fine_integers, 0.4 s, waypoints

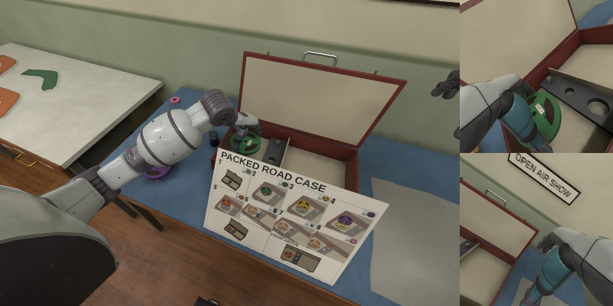R 637 -274 416, 0 0 -100, 100 0 0, 119, tips 21 -14 152, 30 130 154, 6 130 155. L 657 166 95, -1 -3 -100, -93 36 0, 119, tips 21 13 152, 31 -130 153, 5 -127 155. Base. Head 23 52. Camera 176 30 653, 57 24 -79, 40 -92 0
63693,-27410,41557,-22204,-22206,-15,11900,2126,-1355,15192,2996,12957,15361,573,13026,15452,65740,16582,9511,17586,-25720,315,11900,2127,1337,15197,3077,-12981,15345,537,-12733,15451,0,0,0,4061,9059

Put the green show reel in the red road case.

63695,-27443,41551,-22203,-22206,-16,11900,2124,-1353,15192,2996,12954,15362,572,13023,15453,65648,16538,5284,17571,-25712,298,10625,2179,-2983,15708,2919,-10161,15882,634,-11036,15523,-4,-2,1,4066,9051
